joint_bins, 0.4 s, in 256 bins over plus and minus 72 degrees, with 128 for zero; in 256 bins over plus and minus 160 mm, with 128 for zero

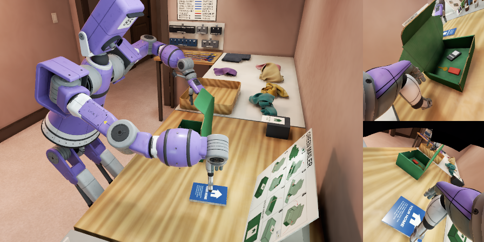R joints 95 20 -46 40 86 -92 -86, 614 -147 86, 0 0 -100, -13 99 0, 96, tips 15 -13 123, 21 106 124, 4 106 125, -12 107 122. L joints 75 99 -60 123 93 -39 -6, 406 342 138, 0 0 -100, -86 50 0, 49, tips 15 -15 124, 21 -79 125, 4 -79 125, -13 -80 121. Torso joints 412. Base. Camera 758 -878 701, -30 84 -46, 94 33 -1

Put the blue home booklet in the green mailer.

121 125 128 120 125 136 118 255 128 128 128 128 128 128 128 128 128 128 128 128 128 128 128 128 128 128 128 131 128 128 128 128 128 128 128 128 128 128 128 128 128 128 128 128
